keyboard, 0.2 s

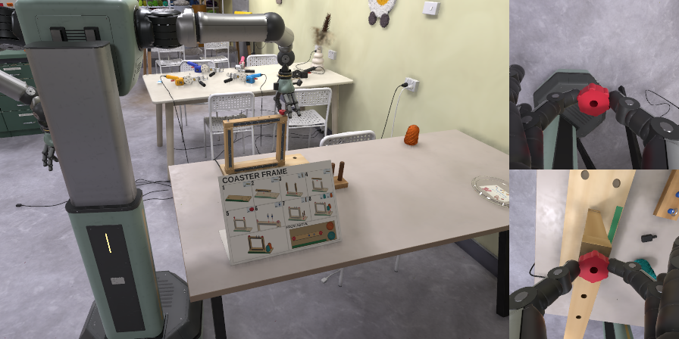R 136 545 1530, -1 100 -2, 57 -2 -82, 26, tips 0 -23 145, 23 87 142, 0 20 146, -23 78 145. L -829 708 1358, 0 98 21, 63 -16 76, 25, tips 0 23 144, 23 -78 145, 0 -20 146, -23 -78 145. Base. Camera 1594, 0 49 87, 100 -1 0

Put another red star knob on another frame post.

R> f1 s1 e17 x15 L> x15
